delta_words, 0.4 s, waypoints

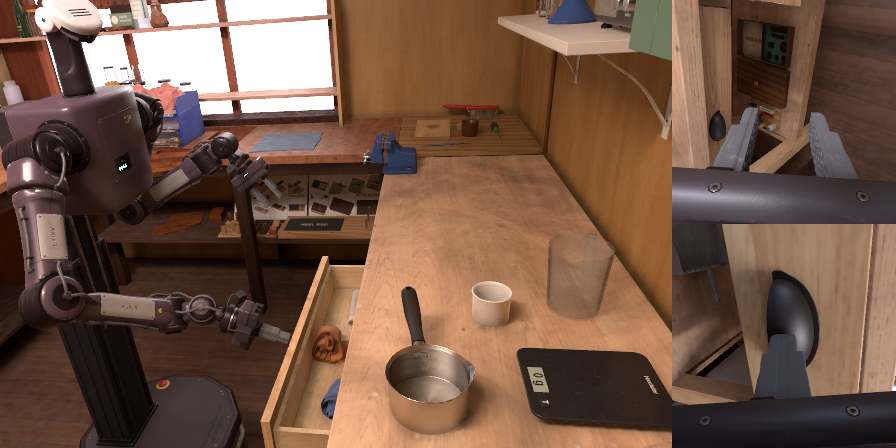R -179 742 982, 92 36 -14, 36 -93 -5, 0. L -234 543 1401, 57 82 -8, -81 58 11, 40. Base. Camera 1514, -3 42 91, 100 7 0

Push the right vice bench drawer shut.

R right 45 down 1 near 3 tipright 1 L right 1 down 1 tipaway 0 B500500500
